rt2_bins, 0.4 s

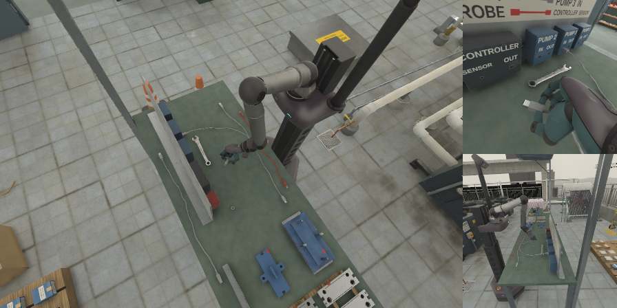R 483 66 57, 39 21 -90, 52 -85 3, 4, tips 18 33 106, 19 59 108, 7 45 62, -10 42 56, -22 41 51. Base. Camera 763 498 1227, -25 -36 -90, -87 49 5

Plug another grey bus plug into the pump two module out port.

0 153 60 126 126 128 75 255 128 128 128 128 128 128 128 128 128 128 128 128 128 128 128 128 128 128
